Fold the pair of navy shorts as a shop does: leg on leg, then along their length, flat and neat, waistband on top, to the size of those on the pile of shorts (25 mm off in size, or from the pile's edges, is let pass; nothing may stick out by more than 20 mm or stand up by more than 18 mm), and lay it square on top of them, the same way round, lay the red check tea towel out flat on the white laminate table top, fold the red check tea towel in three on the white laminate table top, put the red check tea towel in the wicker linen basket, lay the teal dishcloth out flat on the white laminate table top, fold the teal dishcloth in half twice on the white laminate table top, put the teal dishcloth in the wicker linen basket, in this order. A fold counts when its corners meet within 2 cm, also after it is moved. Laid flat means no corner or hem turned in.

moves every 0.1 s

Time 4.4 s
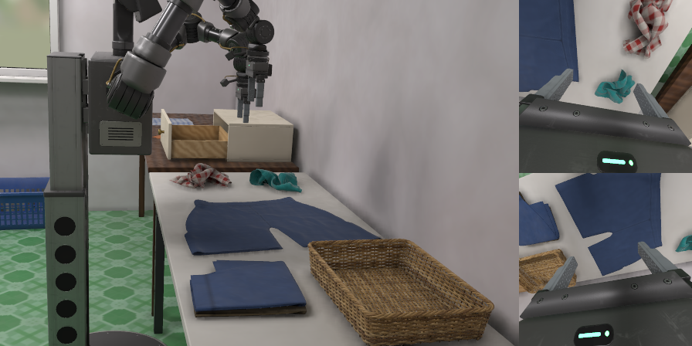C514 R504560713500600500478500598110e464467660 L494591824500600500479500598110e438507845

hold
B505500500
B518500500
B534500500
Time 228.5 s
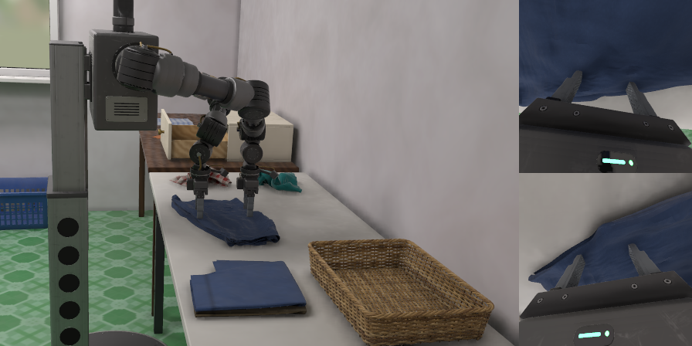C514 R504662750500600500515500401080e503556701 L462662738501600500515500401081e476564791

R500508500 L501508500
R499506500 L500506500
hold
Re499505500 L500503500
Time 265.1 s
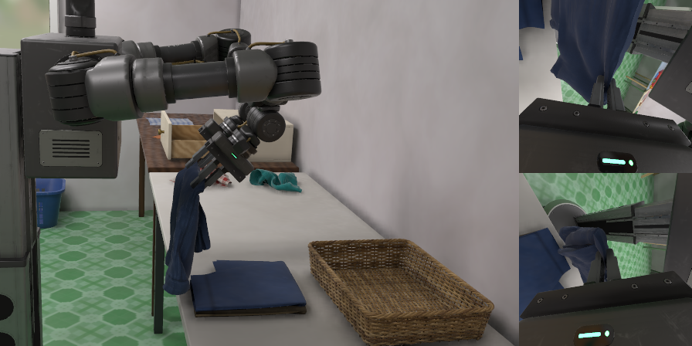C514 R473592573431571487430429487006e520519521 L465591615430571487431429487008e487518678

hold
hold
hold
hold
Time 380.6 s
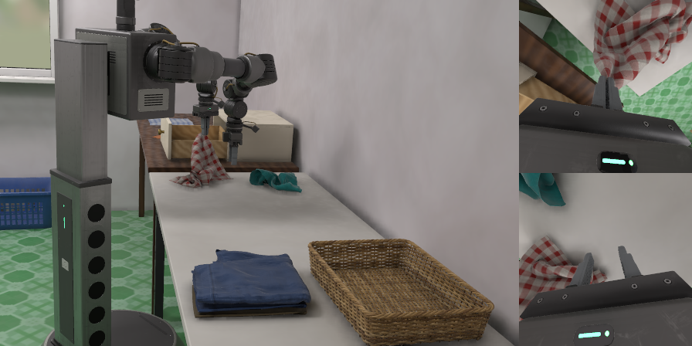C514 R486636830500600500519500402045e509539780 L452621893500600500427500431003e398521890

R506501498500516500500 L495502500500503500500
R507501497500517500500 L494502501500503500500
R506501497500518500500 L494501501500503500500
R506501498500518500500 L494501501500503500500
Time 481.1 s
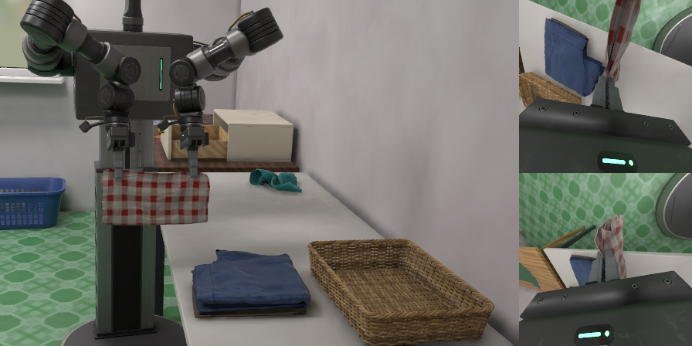C514 R417605633511594467470535589003e376504621 L465605649511594468470534589003e505504664

hold
hold
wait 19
B500500501
B497500507
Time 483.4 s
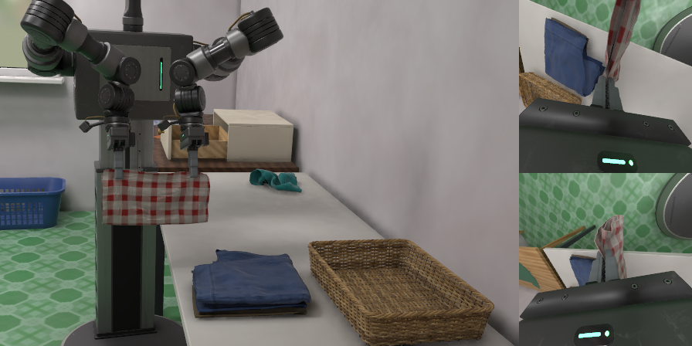C514 R417605633511594467470534589003e377504621 L465605649511594468470534589003e505504664

B493500518
B488500531
R501499503 L501499503 B484499543
R502499503 B480499553
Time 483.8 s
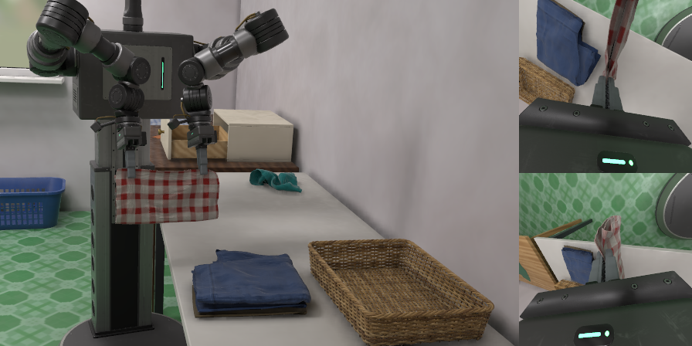C514 R426606640514594469461534586003e385504623 L472606662514594469461534586003e510504678

B477499561
B475498567
L500499501 B473498573
B471498576
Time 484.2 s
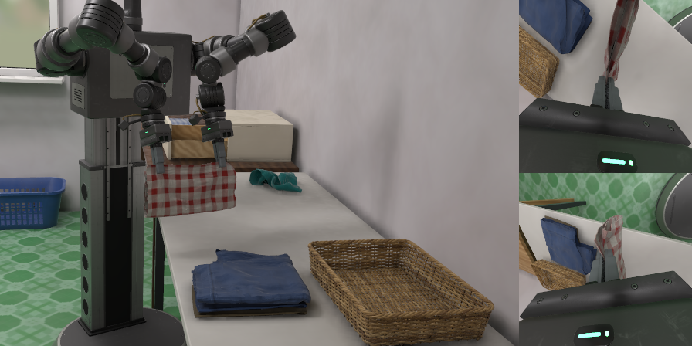C514 R443606658520594472445534576003e405504632 L483605688520594473444534576003e517504711

R500499501 B470498577
B471498577
B472498575
B473498569
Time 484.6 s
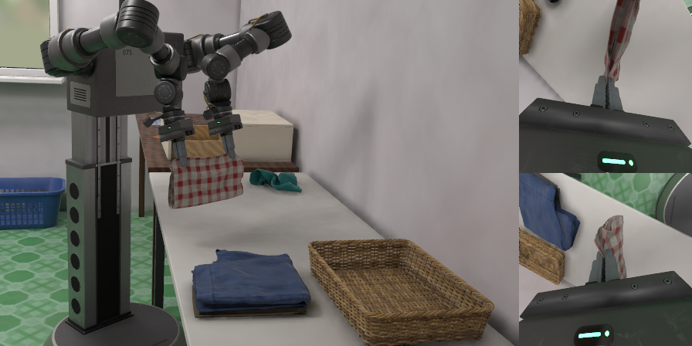C514 R454605679525594477430535563003e425504648 L488605716525594477430534563003e516504749

B476498562
R499500499 L499500499 B479499554
B483499544
B487499535
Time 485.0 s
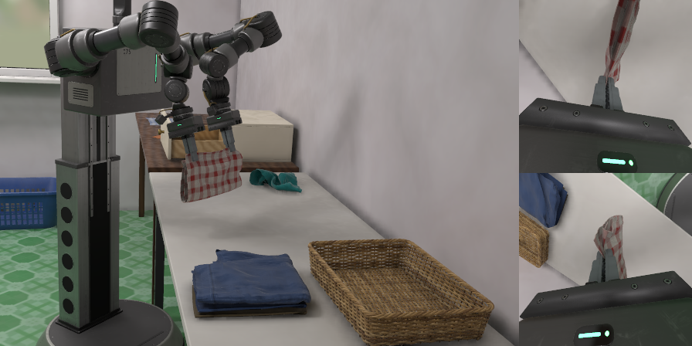C514 R461605698529594481420535549003e437504661 L487605741529594482420534549003e509504776

R500500498 L500500498 B492499524
R500500498 B496499510
hold
R499501498 L500500498
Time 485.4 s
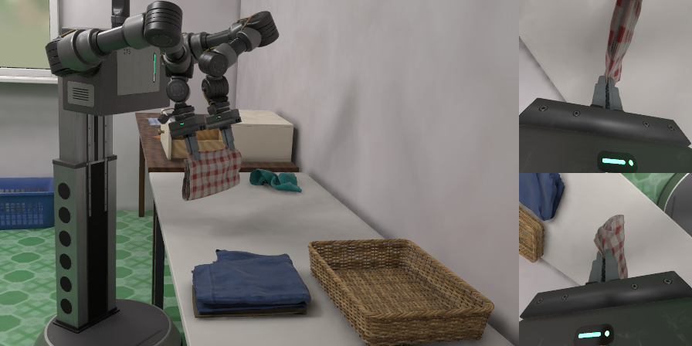C514 R461605701530594482419535547003e439504665 L487605745530594483419534547003e507504783

hold
hold
L500500501
hold
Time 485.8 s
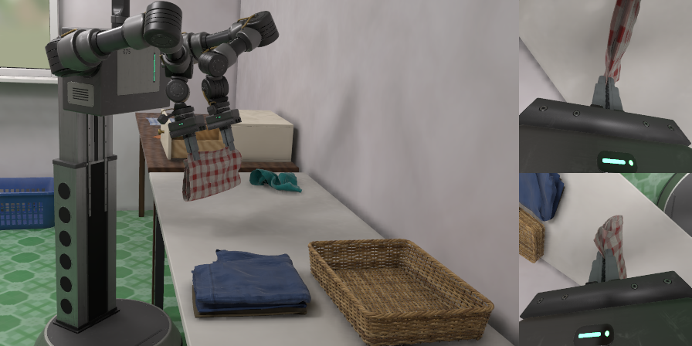C514 R461605701530594482419535547003e439504665 L487605745530594483419534547003e507504783

hold
hold
B500500499
B500500494
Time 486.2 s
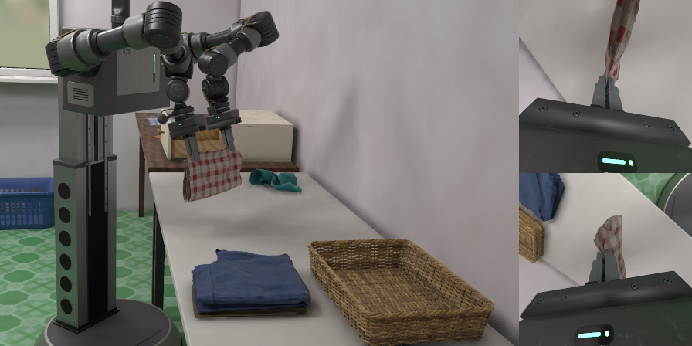C514 R461605701530594482419534547003e439504665 L487605745530594483419534547003e507504783

B500500485
B500500473
R499500498 L499500498 B500500462
B500500452
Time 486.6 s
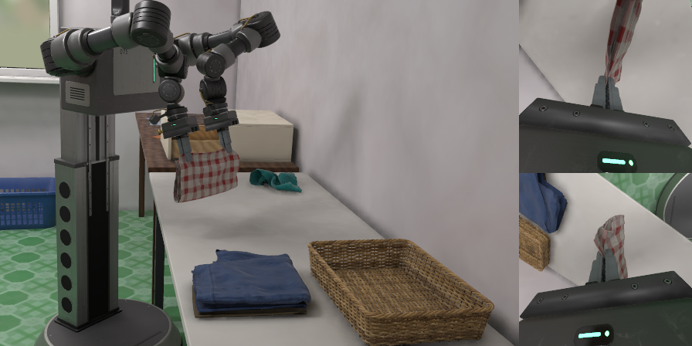C514 R455605694528594480423535554003e431504661 L484606735528594480423534554003e507504773

B500500443
L499499499 B500500437
R499500500 B500500430
B499500426
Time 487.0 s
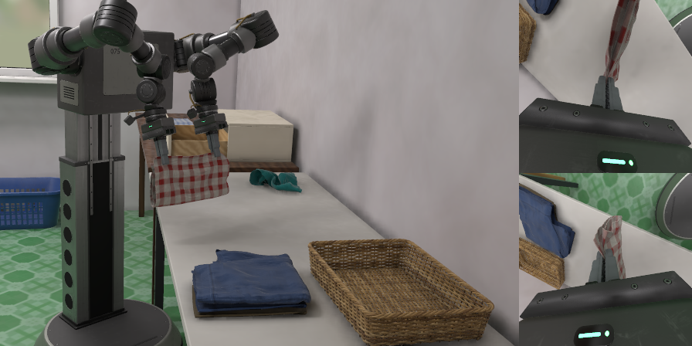C514 R438605680523594475435534568003e410504652 L474605715524594476435534568003e505504749

B499500421
B500500419
B500500420
L500500500 B499500421
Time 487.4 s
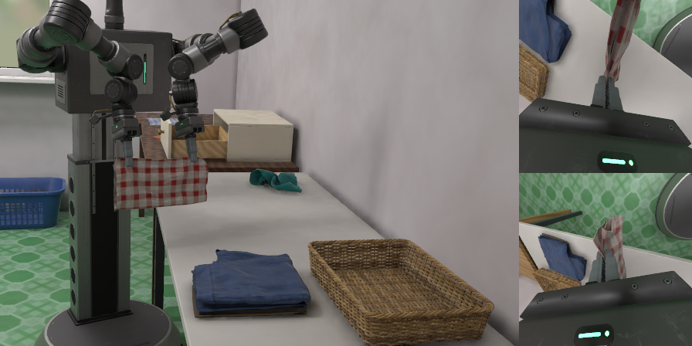C514 R416605669518594470451534580003e380504648 L460605695518594471451534580003e496504719

B499500425
B500500429
B500500436
B500500443
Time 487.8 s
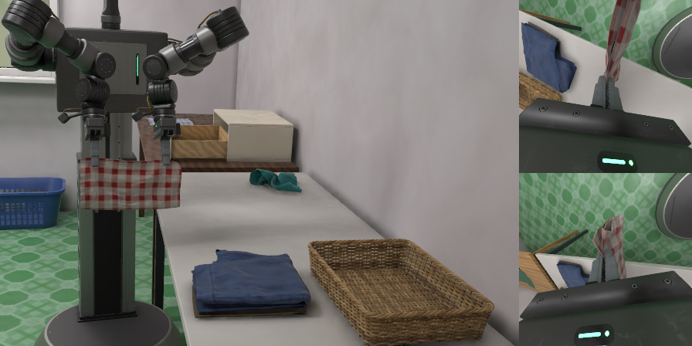C514 R391605663511594467471535589003e354504650 L439605678511594468471534589003e482504695

B499500451
R501499501 L501500501 B499500461
B500500472
B500500483
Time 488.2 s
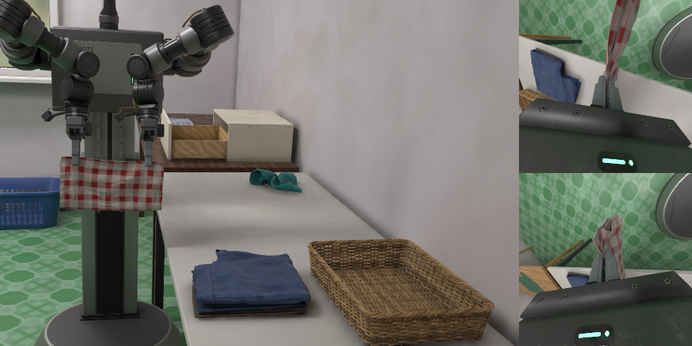C514 R379605662507594466481535592003e339504654 L429605672507594467481534592003e472504683

R502500500 L502500501
B503500499
B509500501
B515500501
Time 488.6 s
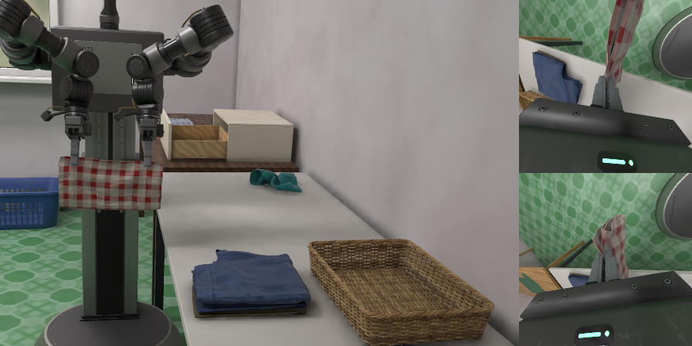C514 R380605660506594466482535592003e338504653 L429605670507594466481534592003e471504680

B520500502
B526500502
B532500502
B537500502
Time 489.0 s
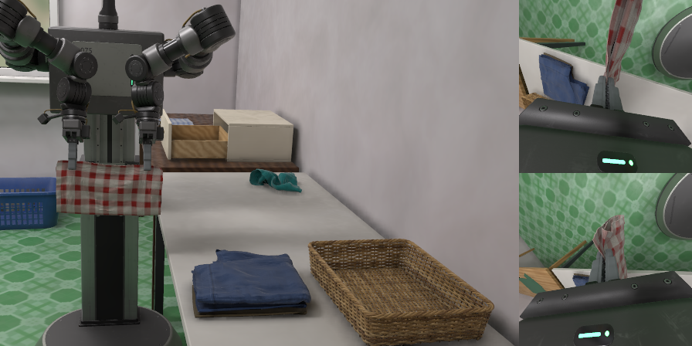C514 R382605648507594466482535592003e340504642 L431605658507594466481534592003e473504670

B542500502
B547500502
B552500501
B555500500
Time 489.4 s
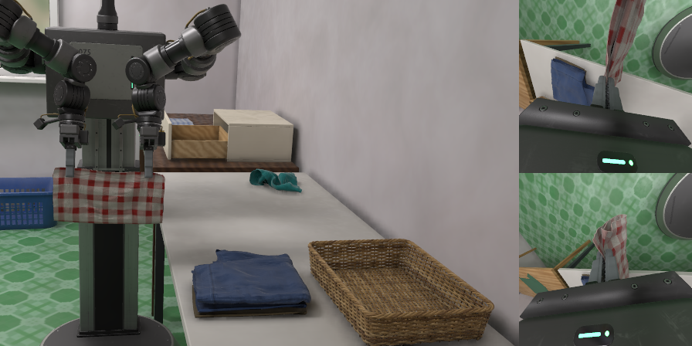C514 R386605628507594466481535592003e344504623 L436605638507594467481534592003e477504651

B559500500
B562500500
B565500500
B568500500
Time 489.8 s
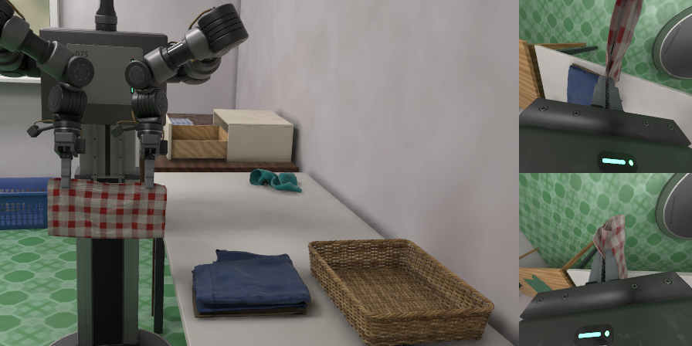C514 R391605605507594466482535592003e349504597 L440605615507594467481534592003e482504625

B572500500
B573500500
B573500500
B575500500
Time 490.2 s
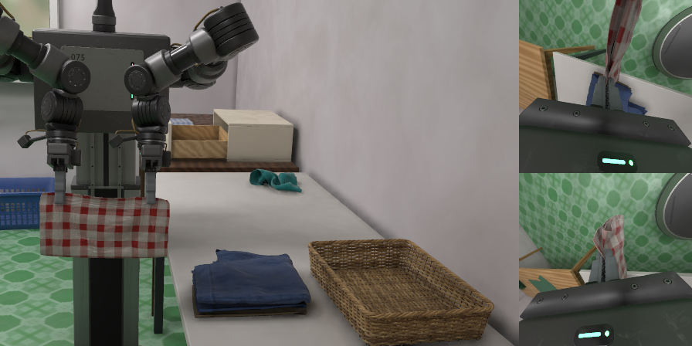C514 R397605574507594466482534592003e355504566 L447605584507594467481534592003e489504594

B574500499
B574500499
B573500500
B573500500
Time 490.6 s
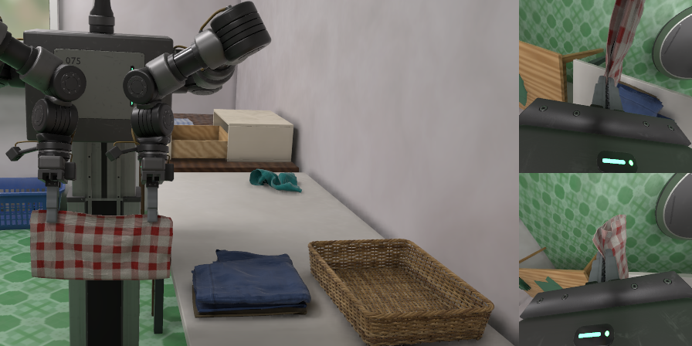C514 R403605542506594466482535592003e362504535 L453605552507594467481534592003e495504562

B571500500
B570500499
B567500499
B564500500
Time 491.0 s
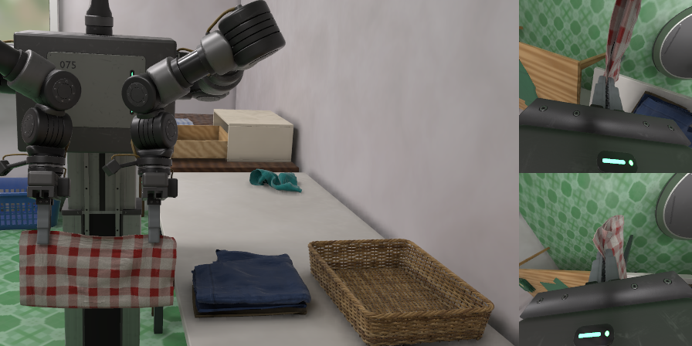C514 R409605513506594466482534592003e367504505 L459606522507594467482534592003e501504533

B561500500
B557500500
B553500500
B548500500
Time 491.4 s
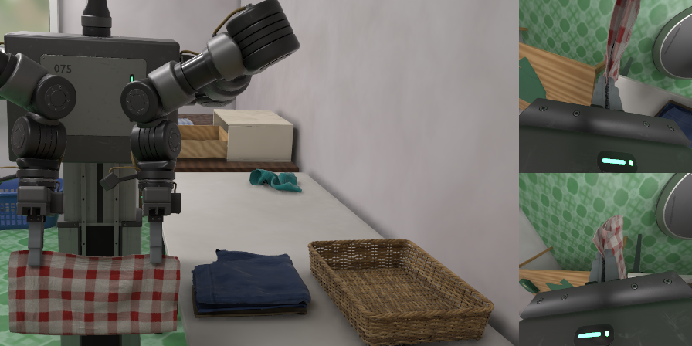C514 R415605485506594466482534592003e372504481 L464606495507594467481534592003e506504508

B544500499
B539500499
B534500500
B529500500
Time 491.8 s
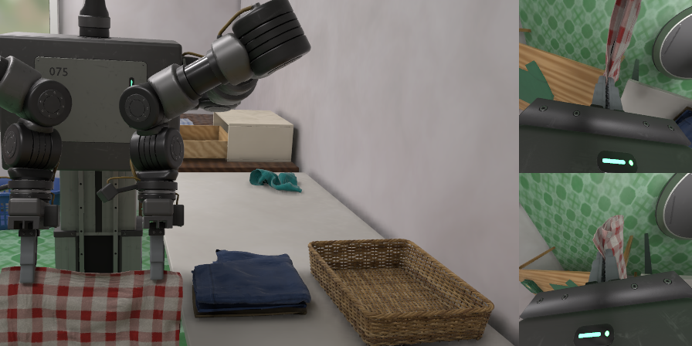C514 R417605471506594466482534592003e376504464 L467606481507594467482534592003e509504491

L500499501 B523500500
B517500500
B511500500
B505500499
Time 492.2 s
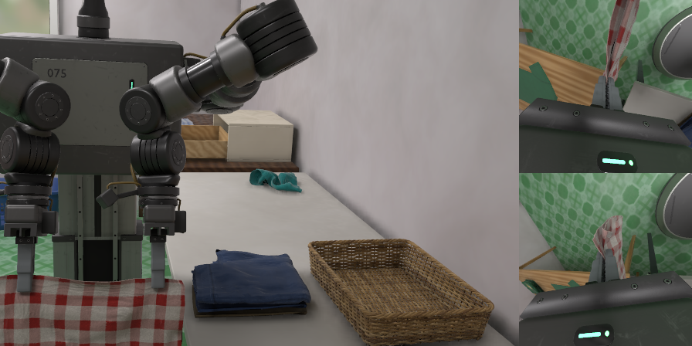C514 R419605463506594466482534592003e377504456 L469606473507594467481534592003e511504484

B502500501
B500500506
B500500514
B500500522
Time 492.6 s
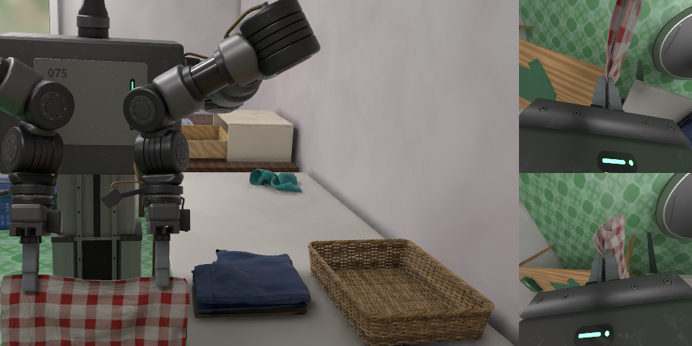C514 R422605463508594466479535591003e380504455 L471605475508594467479534592003e513504485

B500500530
B500500537
R501500501 L501500501 B500500543
B500500549
